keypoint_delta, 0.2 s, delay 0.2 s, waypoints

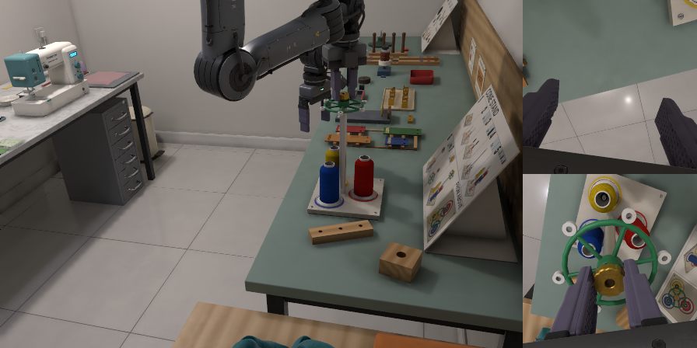R 178 390 1135, 0 100 0, 98 0 21, 28. L 128 550 1357, 0 100 0, -67 0 -74, 94. Base. Camera 688, -3 47 88, 100 7 0

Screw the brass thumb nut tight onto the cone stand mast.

R499499500495500539508500462 L499500499503501501503500501 B500500500
